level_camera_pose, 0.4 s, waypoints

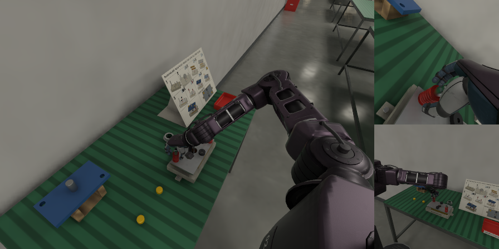R -16 602 449, -1 100 0, -88 -1 48, 40, tips 13 13 105, 20 66 105, 5 66 106, -8 34 56, -18 33 50. Base. Camera 1493, 4 69 72, 100 -5 0
R496651362499600500412499548040t500500500i500500500m500500500r500500500l500500500 B500500500

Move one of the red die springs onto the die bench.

R496651362499600500413499548015t500513499i500488500m500487499r500500499
